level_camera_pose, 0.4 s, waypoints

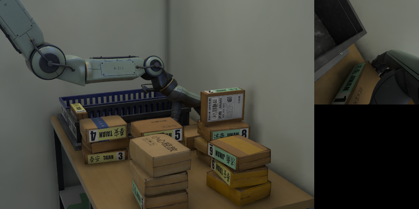R 116 484 1359, 17 93 -33, 89 0 46, 115, tips 20 -15 145, 27 131 145, 5 128 149, -16 128 144. Base. Camera 521, 0 27 96, 100 1 0
R529621590517593467589500546115t500500500i500500500m500500500r500500500 B500500500

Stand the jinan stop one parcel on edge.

R529620590517593467589500546110t499513502i500493502m501491501r500496501
